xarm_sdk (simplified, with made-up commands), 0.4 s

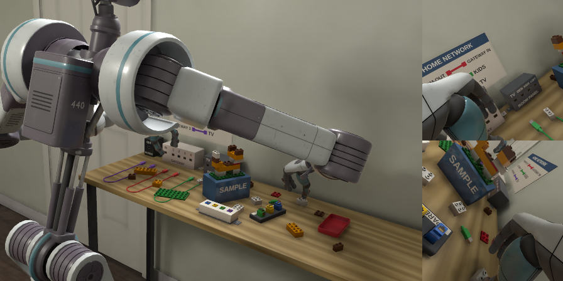R 791 -266 841, 36 -1 -93, 27 96 10, 46, tips 21 25 153, 30 91 154, 6 91 154. L 667 281 918, 33 -18 -93, -90 24 -36, 45, tips 22 -25 153, 30 -91 155, 6 -90 154. Base. Camera -745 -894 1547, 79 53 -31, 57 -82 5
right.set_servo_cartesian([790.5, -266.4, 840.6, 173.9, 20.5, 161.9])
right.set_gripper_position(331)
right.move_thumb(21.2, 24.5, 153.1)
right.move_index(29.7, 91.3, 154.4)
right.move_middle(6.0, 91.2, 154.3)
left.set_servo_cartesian([666.6, 280.9, 918.5, -158.6, -4.9, -106.8])
left.set_gripper_position(323)
left.move_thumb(21.6, -25.0, 153.3)
left.move_index(29.7, -90.8, 154.6)
left.move_middle(6.0, -90.4, 154.4)
base.move(0.0, 0.0, 0.0)

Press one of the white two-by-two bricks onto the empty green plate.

right.set_servo_cartesian([781.0, -281.3, 843.2, 168.9, 19.2, 144.8])
right.set_gripper_position(329)
right.move_thumb(21.6, 24.3, 153.3)
right.move_index(29.7, 90.9, 154.0)
right.move_middle(6.0, 90.8, 154.5)
left.set_servo_cartesian([667.1, 281.3, 918.4, -158.6, -4.9, -106.8])
left.move_thumb(21.7, -24.7, 153.3)
left.move_index(29.7, -90.9, 154.0)
left.move_middle(6.0, -90.6, 154.5)
base.move(-0.1, 0.2, 0.0)
